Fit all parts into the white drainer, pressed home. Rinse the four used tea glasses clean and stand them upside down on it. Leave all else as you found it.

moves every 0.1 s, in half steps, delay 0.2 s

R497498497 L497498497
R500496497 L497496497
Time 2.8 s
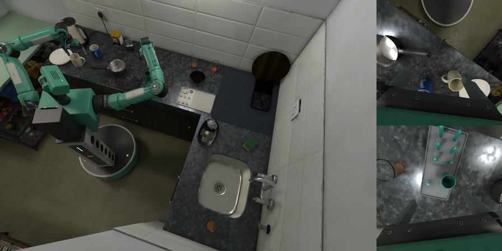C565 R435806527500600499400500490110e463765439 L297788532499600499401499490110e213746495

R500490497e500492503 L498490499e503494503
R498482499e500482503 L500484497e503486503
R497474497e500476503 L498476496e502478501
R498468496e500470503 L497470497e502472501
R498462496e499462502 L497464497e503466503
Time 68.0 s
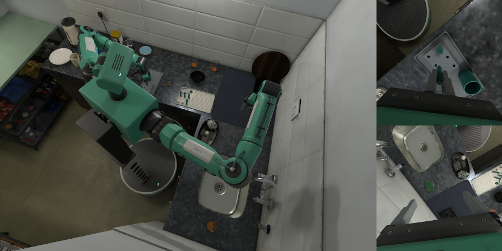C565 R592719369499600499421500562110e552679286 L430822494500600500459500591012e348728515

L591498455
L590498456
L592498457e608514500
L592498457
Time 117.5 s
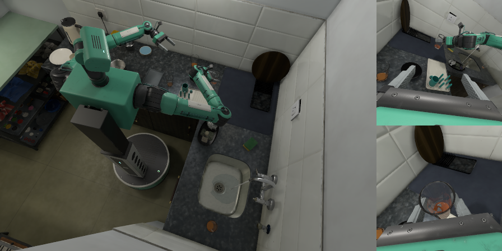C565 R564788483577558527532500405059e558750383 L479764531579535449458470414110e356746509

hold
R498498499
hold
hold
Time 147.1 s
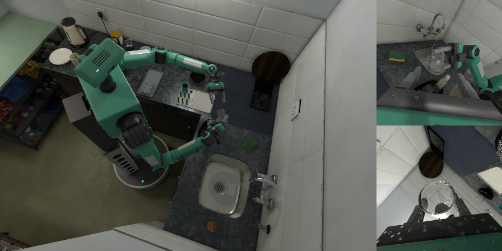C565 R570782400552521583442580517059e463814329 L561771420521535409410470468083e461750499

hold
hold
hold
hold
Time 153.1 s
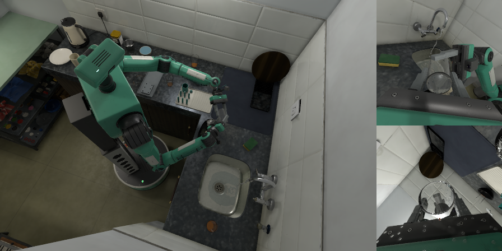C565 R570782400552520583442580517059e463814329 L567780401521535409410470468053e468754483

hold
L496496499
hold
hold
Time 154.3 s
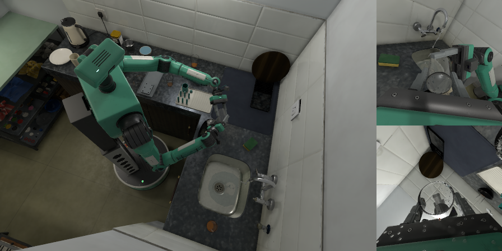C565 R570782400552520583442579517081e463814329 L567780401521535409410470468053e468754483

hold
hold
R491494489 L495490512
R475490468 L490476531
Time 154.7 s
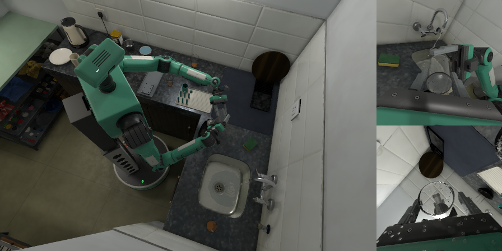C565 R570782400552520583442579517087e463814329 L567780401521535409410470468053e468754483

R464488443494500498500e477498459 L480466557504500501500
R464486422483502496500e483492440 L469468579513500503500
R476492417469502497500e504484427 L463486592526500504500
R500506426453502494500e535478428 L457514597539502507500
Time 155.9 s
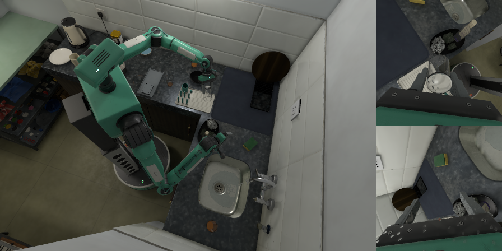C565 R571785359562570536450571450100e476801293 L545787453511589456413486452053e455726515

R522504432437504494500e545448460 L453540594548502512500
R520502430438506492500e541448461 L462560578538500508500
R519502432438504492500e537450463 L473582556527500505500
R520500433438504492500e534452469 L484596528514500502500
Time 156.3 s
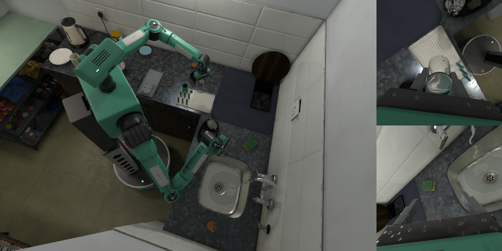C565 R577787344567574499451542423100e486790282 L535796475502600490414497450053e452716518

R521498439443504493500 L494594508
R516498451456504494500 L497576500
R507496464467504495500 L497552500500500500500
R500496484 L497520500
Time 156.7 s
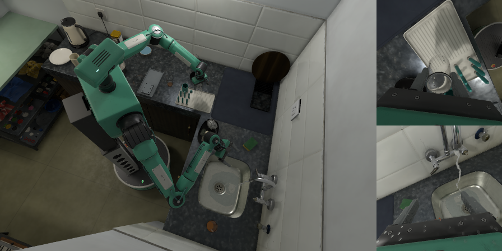C565 R582787330570562466450508414100e493779275 L532817480500600500414500449053e454723517

R497496497
hold
hold
hold
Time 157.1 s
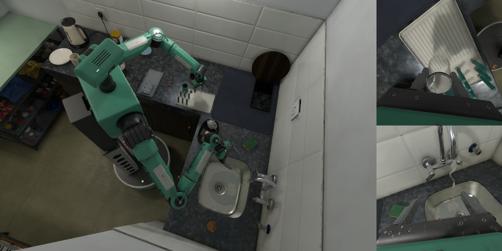C565 R583787326570558459449500414100e495776273 L532822480500600500414500449053e455728515

L497498500
L498498499
hold
L497498500
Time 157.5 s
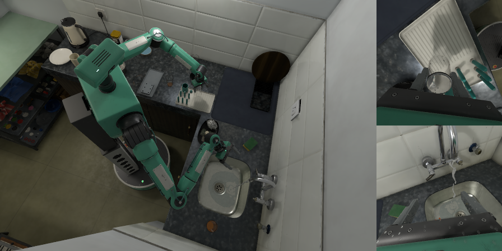C565 R583787326570558459449500414100e495776273 L532822480500600500414500449053e455728515

hold
hold
hold
hold
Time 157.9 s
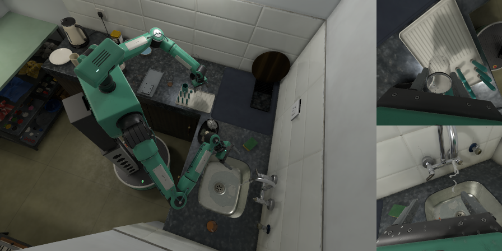C565 R583787326570558459449500414100e495776273 L533822480500600500414500449053e455728515

hold
hold
hold
hold
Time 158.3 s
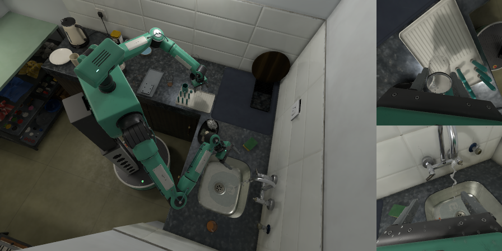C565 R583787326570558459449500414100e495776273 L533822480500600500414500449053e455728515

L505506504
L509516508
L509520508
L508520506
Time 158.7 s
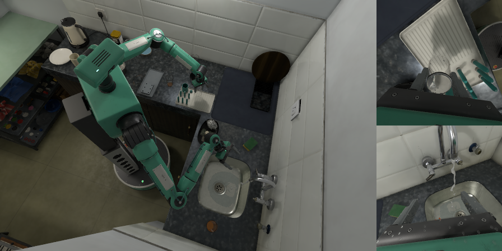C565 R583787326570558459449500414100e495776273 L534823481500600500414500449053e455729514

L505512504
L499502502
hold
hold
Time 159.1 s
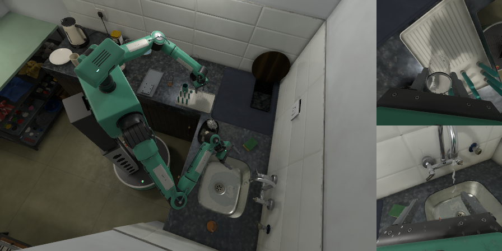C565 R583787326570558459449500414100e495776273 L536827482500600500414500449053e456732512

hold
hold
hold
L497500500
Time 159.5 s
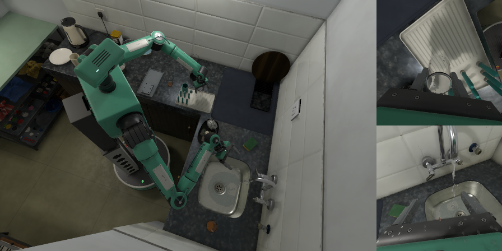C565 R583787326570558459449500414100e495776273 L535827482500600500414500449053e456732512

L497502500
L497506500
L497508500
L497508500
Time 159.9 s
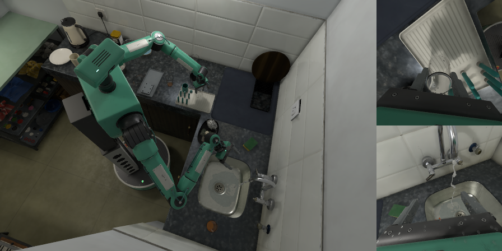C565 R583787326570558459449500414100e495776273 L535828482500600500414500449053e457732512

L497508500
L497508500
L497508500
L497508500
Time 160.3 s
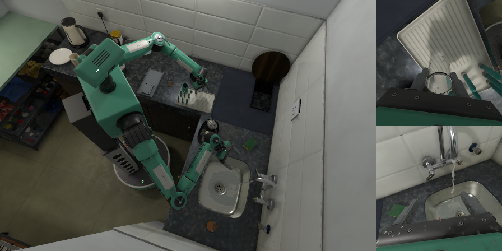C565 R583787326570558459449500414100e495776273 L535830482500600500414500449053e457734511

L496508502
L497498500
hold
hold
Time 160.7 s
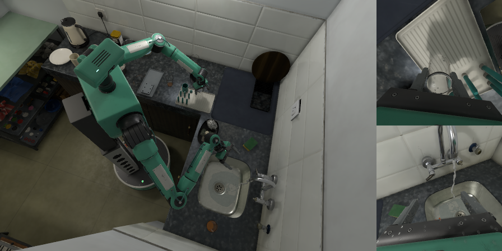C565 R583787326570558459449500414100e495776273 L536832482500600500414500449053e457735511

hold
hold
hold
hold
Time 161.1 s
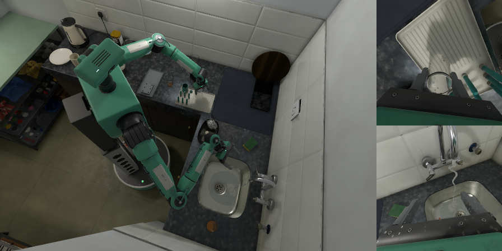C565 R583787326570558459449500414100e495776273 L536832481500600500414500449053e457735511

hold
hold
R495498496500502500486 L496498502500500500516
R487504473500514500500
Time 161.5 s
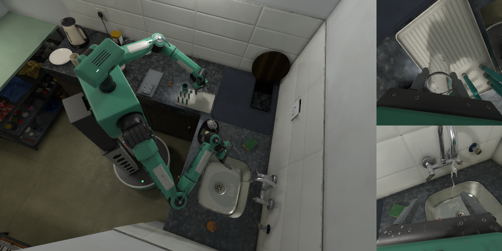C565 R583787326570558459449500414100e495776273 L536832481500600500414500449053e457735511

R476514445500528500500 L496494502
R467522419500540500500 L497472500
R460526400500550500500 L498448499
R456528391500554500500 L498422499
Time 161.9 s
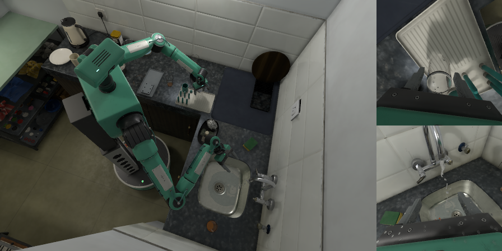C565 R580790318564558449438500422086e493776272 L535831482500600500414500449069e457735511

R455528393500554500500e469520500 L498406493496500499500
R454528397499554502500 L508406475487502497500
R457528400499554502500e463550531 L518414455475502495500
R458526404498552499500e451592579 L527428441464500493500
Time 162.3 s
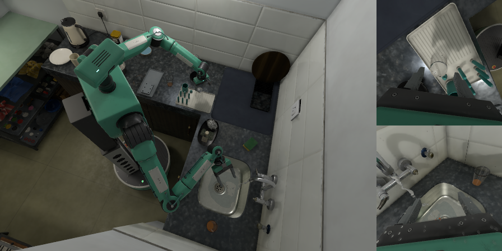C565 R571796294539558429412500452086e485779269 L536813480501600497414499449069e455726515

R456528410500550500500e458596596 L530440431458500493500
R455528411499550502500e477570585 L532444425454500492500
R454530406499552502500e493546570 L535438419451500490500
R456540407499548502500e501538567 L536436415451502490500
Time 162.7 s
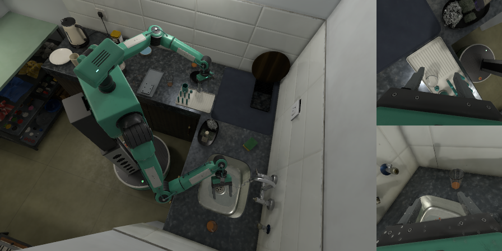C565 R562803273508559419401500490086e475794282 L543798466506595470413490452069e454725516

R461552414498542499500e507536572 L536434412448502490500
R470560437498528499500e506532573 L536432415448500490500
R483560464499512502500e502524559 L535432419448500490500
R492538485e500512531 L534432421450500491500
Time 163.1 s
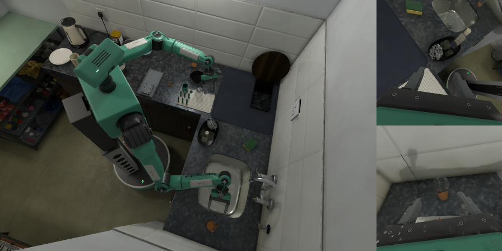C565 R554813253481558421403500524086e474803297 L551784447512577437412479458069e456732512

R495514496 L534430421450500491500
L527438431457500489500
L521454447467500493500
L512470471480500496500
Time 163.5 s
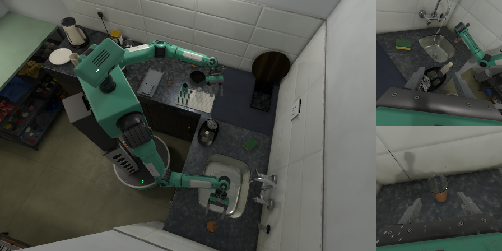C565 R552820250478558421403499526086e474806304 L560769430516547413410471468069e461741504

L502488489491500498500
hold
hold
hold
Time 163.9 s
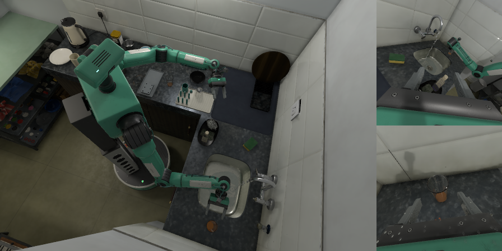C565 R553820250478558421403499526086e474806304 L562765424517535408409469472069e463746499

hold
hold
L494498500
hold
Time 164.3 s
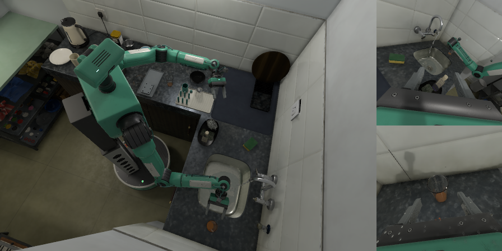C565 R553820250478558421403499526086e474806304 L562765424517535408409469472069e463746499

hold
hold
hold
hold
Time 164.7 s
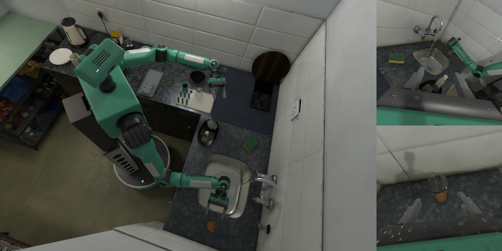C565 R553820250478558421403499526086e474806304 L562765424517535408409470472069e463746499

hold
hold
hold
hold
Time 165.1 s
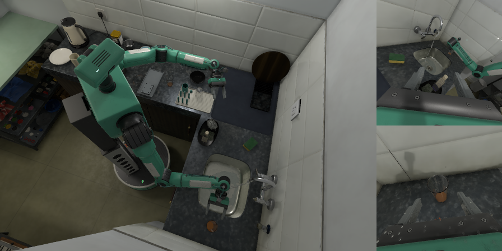C565 R553820250478558421403499526086e474806304 L562765424517535408409469472069e463746499

hold
hold
hold
hold
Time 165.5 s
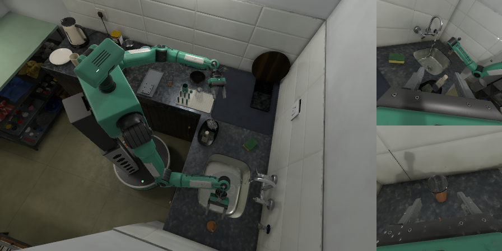C565 R553820250478558421403499526086e474806304 L562765424517535408409469472069e463746499

hold
hold
hold
hold
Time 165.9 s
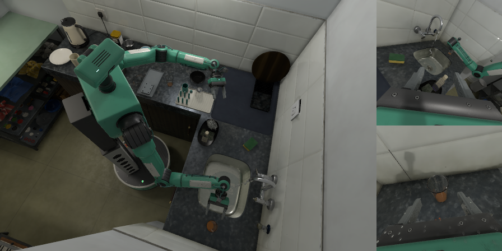C565 R553820250478558421403499526086e474806304 L562765424517535408409469472069e463746499

hold
hold
hold
hold
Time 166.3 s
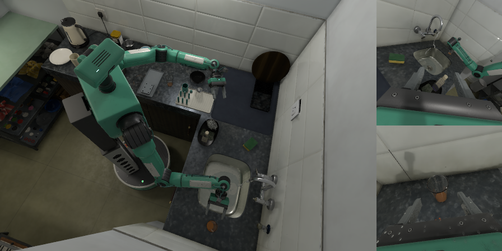C565 R553820250478558421403499526086e474806304 L562765424517535408409469472069e463746499

hold
hold
hold
hold
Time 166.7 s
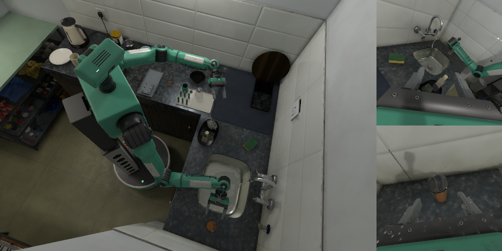C565 R553820250478558421403499526086e474806304 L562765424517535408409469472069e463746499

hold
hold
hold
hold
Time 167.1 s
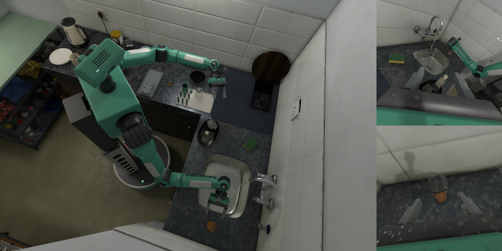C565 R553820250478558421403499526086e474806304 L562765424517535408409469472069e463746499

hold
hold
hold
hold
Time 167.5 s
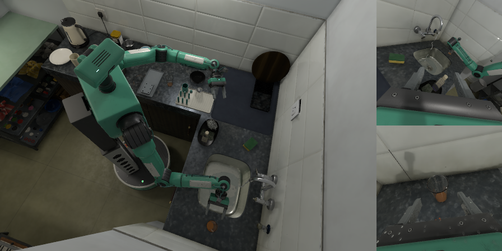C565 R553820250478558421403499526086e474806304 L562765424517535408409469472069e463746499

hold
hold
hold
hold
